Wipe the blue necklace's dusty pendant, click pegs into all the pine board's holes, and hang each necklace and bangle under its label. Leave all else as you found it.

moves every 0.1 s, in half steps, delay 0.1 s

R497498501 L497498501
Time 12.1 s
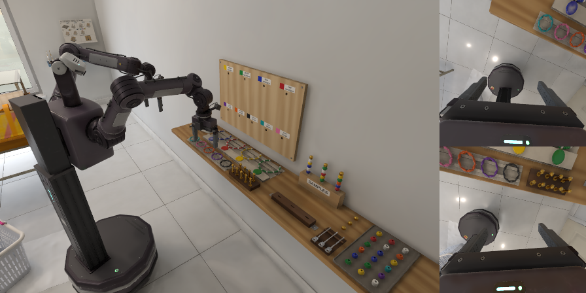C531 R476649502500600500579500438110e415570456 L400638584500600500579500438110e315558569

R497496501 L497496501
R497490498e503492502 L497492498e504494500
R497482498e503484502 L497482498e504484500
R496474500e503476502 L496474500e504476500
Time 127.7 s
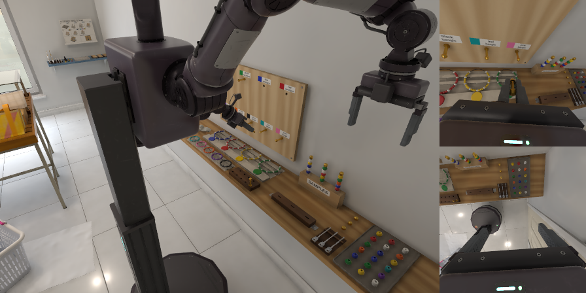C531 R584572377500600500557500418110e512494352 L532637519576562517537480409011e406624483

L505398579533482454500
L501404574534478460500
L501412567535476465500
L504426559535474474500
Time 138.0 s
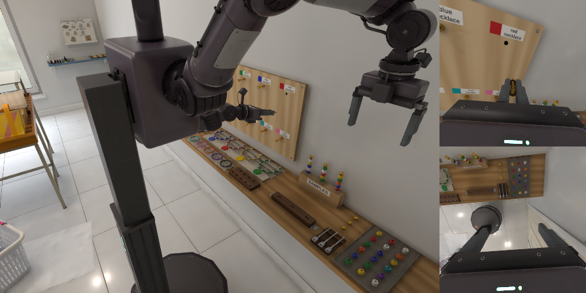C531 R585572377500600500557500418110e512494352 L553613511591515539541485410011e415625488

L515440537530468497500
L519458533521480497500
L524474526511494493500
L520486522
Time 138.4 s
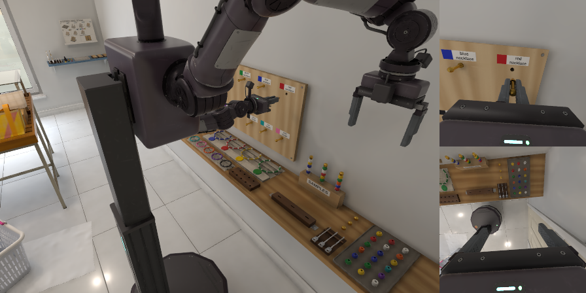C531 R585572377500600500557500418110e512494352 L558601519582502557557500418011e428624485

L514492516
L506496509
L500498500501500498500
L497500498
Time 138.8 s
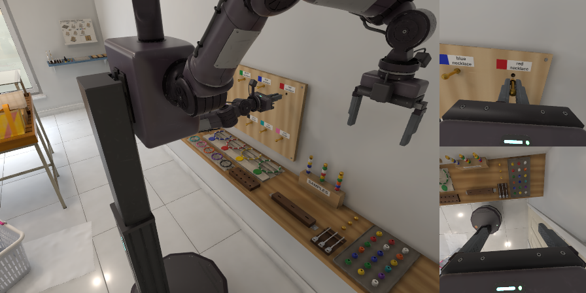C531 R584572377500600500557500418110e512494352 L561600522582500557557500418011e432624487

hold
L498500503
L506500509
L515498514
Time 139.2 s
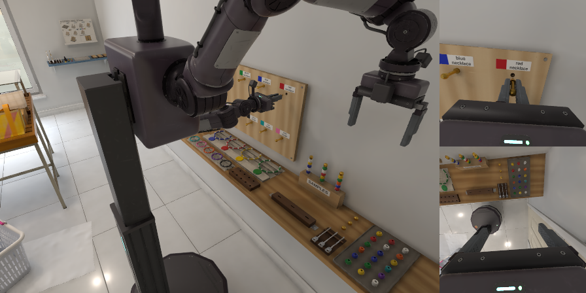C531 R584572377500600500557500418110e512494352 L561600522582500557557500418011e432624487

L518498513
L514498511
L509498508
L506498506
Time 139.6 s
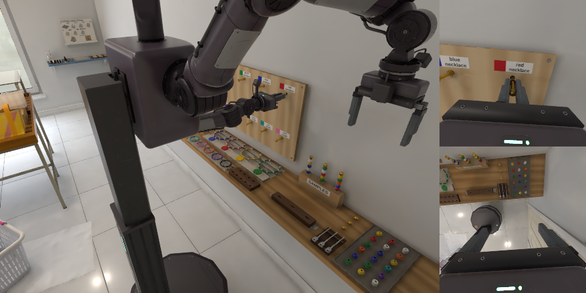C531 R585572377500600500557500418110e512494352 L566600524582500557557500418011e436623488

L501498506
L501498506
hold
hold
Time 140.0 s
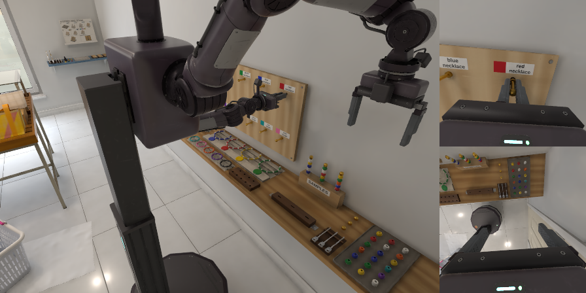C531 R584572377500600500557500418110e512494352 L567600525582500557557500418011e437623488

hold
hold
L506500506
L513500510
L520500517
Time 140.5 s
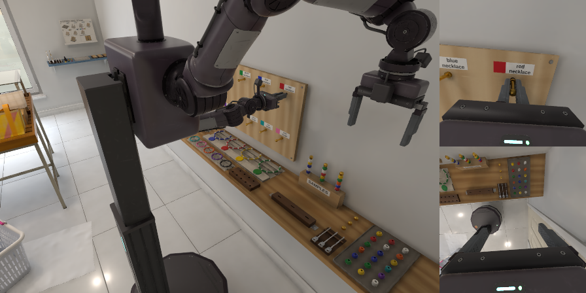C531 R584572377500600500557500418110e512494352 L567600526582499557557500418011e438622488

L527500521
L525500520
L527500521
hold
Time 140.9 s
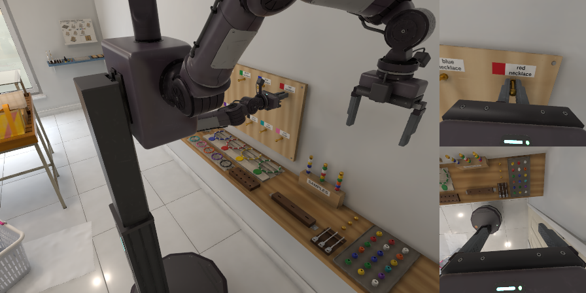C531 R583571377500600500557500418110e513494352 L569600527582500557557500418011e441622489

L520500517
L508500510
L497500501
L494500499
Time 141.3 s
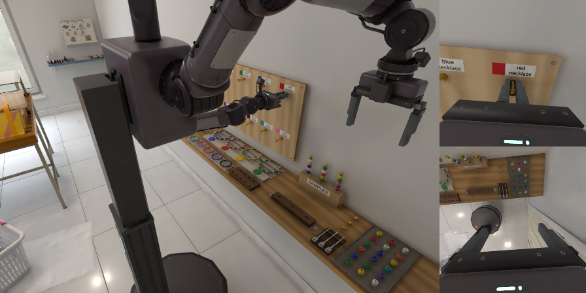C531 R584571377500600500557500418110e513494352 L569600527582500557557500418011e440622489

hold
hold
hold
L496500500500500500513
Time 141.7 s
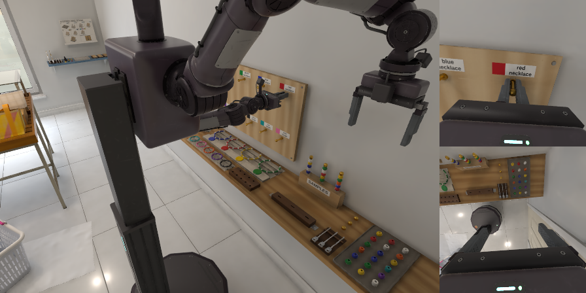C531 R585572377500600500557500418110e513494352 L569600527582500557557500418011e439622489

hold
hold
hold
L496498500
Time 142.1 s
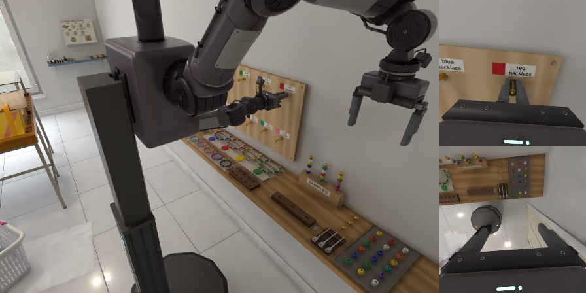C531 R585572377500600500557500418110e512494352 L569600527582500557557500418018e439622489

hold
L494498499
L472498485
L444504472498500503497
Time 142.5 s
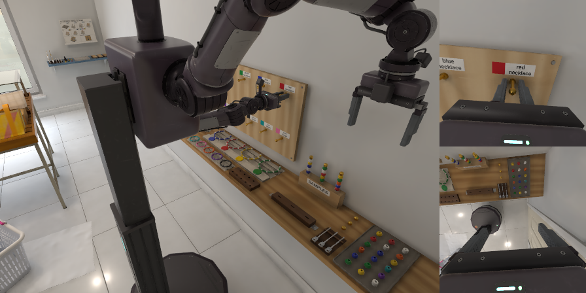C531 R584572377500600500557500418110e512494352 L569600527582500557557500418024e439622488

L419522487493500512500
L406544515486498522500e428510502
L415562551480496528500e438504516
L429572576478496531500
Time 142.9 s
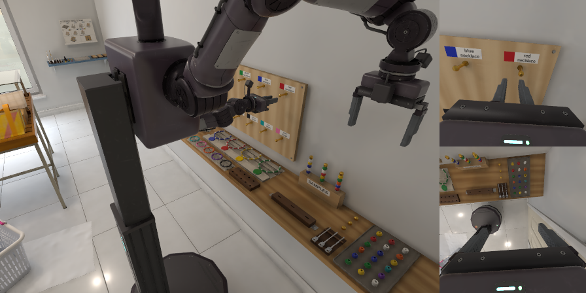C531 R584572377500600500557500418110e512494352 L553606524582511557557501418024e425625487

L437576586480496532500
L438574584482494533500
L437570583483494532500
L435568582484494530500
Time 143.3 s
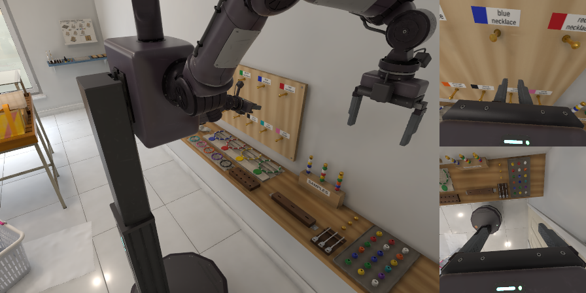C531 R585572378500600500557500418110e513493352 L539622542573539556560503420021e415624492

L434570584485492528500
L436570585486492527500
L436568585488494523500
L437566586487494520500
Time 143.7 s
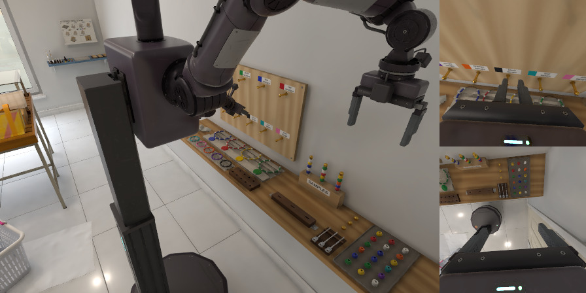C531 R584572377500600500557500418110e512494352 L525638561560560554563507422021e412624494

L438566584487494520500
L440566585488494519500
L440566585489496514500
L441564584488498512500
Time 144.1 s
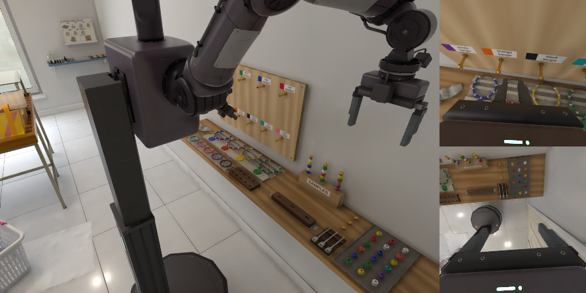C531 R585572377500600500557500418110e512494352 L512653580547573550565510424021e416624495

L441562584488500509500
L443560585486500508500
L443562585487502506500
L447562582486506503500
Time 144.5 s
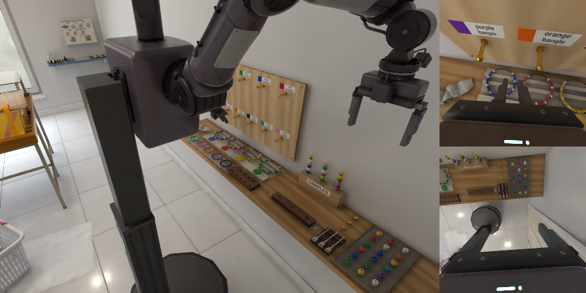C531 R584572377500600500557500418110e512494352 L499668599541581542564507424021e424622503

L449560579487508502500
L454558570487506502500
L466552547492504502500
L479544522496500502500
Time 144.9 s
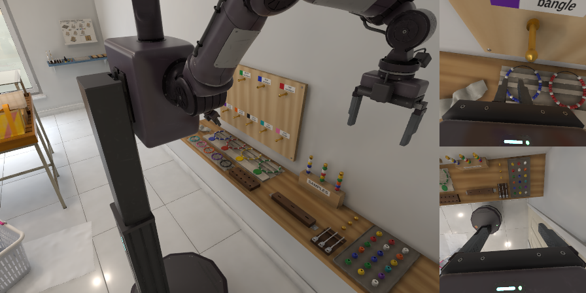C531 R584572377500600500557500418110e512494352 L489681616541585532560501420021e429615521

L491526504
hold
L498498496
hold
